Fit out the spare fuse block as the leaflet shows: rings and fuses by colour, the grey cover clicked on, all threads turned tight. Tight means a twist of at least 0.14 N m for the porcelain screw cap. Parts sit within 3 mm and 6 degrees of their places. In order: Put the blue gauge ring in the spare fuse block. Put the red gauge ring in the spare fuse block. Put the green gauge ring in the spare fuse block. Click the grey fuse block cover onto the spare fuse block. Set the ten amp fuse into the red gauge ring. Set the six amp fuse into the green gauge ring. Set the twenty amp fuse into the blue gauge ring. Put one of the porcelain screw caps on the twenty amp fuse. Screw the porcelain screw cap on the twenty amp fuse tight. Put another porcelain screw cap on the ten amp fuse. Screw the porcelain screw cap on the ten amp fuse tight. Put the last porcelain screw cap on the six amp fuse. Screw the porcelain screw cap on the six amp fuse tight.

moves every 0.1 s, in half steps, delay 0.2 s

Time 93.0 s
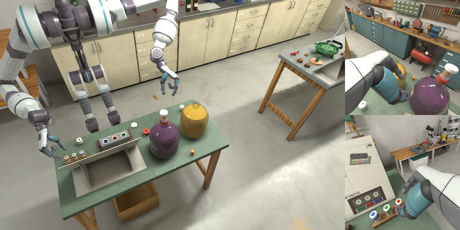C547 R335773427565575486478500402022t521529653i522588655m509554593e215727532 L495720503487575435402500520024t521473654i522412655m508446593e501620637

R505512493
R509524486500502502500
R515534484
R517534486
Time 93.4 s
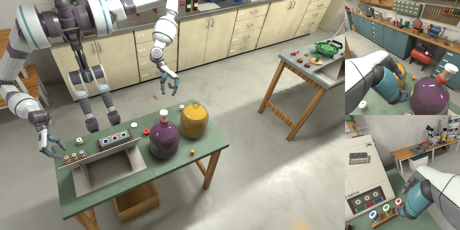C547 R335775426564576486478500402022t521529653i522588655m509554593e217729532 L495720503487575435402500520024t521473654i522412655m508446593e501620637

R514532491
R513526495
R508516498
Re500502498
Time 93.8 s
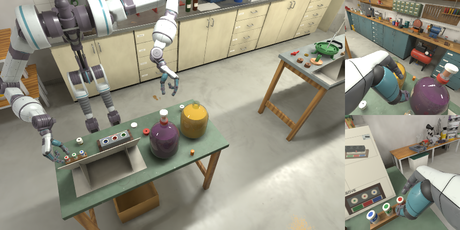C547 R338781424564576486477500403022t521529653i522588655m509554593e221732532 L495720503487575435402500520024t521473654i522412655m508446593e501620637

hold
hold
R500498500
hold
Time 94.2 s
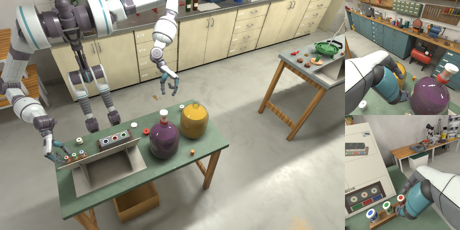C547 R339783424564576485477500403022t521529653i522588655m509554593e222733531 L495720503487575435402500520024t521473654i522412655m508446593e501619636

Rt500504500i501496500
Rt500505500i501495500
Rt500505500i501495500
Rt500504500i500495500
Rt500503500i500495500
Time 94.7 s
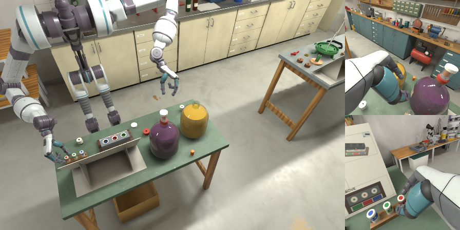C547 R339782424564576485477500403017t522532653i523585655m509554593e222733532 L495720503487575435402500520024t521473654i522412655m508446593e501619636

Rt500503500i500495500
Rt500504500i501495500
Rt500504500i501495500
Rt499500500i500499500
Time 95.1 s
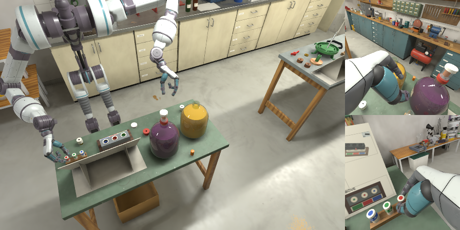C547 R339782424564576485477500403010t522536653i523579655m509554593e222733532 L495720503487575435402500520024t521473654i522412655m508446593e501619636

Rt500504499i500495499m500500499
Rt500509497i501491497m500499496
Rt501511497i502489496
Rm500500496
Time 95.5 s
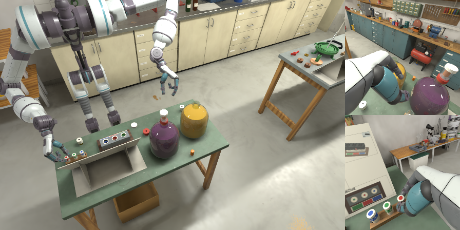C547 R339782424564576485477500403008t522537653i523576655m509554593e222733532 L495720503487575435402500520024t521473654i522412655m508446593e501619636

Rt502512497i502489497m500500496
Rt501512497m500500496
Rm500500496
hold
